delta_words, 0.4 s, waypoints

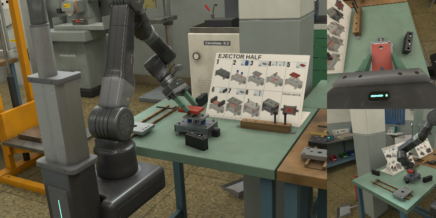R 65 538 1625, 59 73 -36, -52 0 -86, 58. Base. Camera 652, -3 31 95, 100 8 0

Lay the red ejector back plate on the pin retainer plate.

R right 17 down 6 near 10 tipaway 0 close 10 B500500500
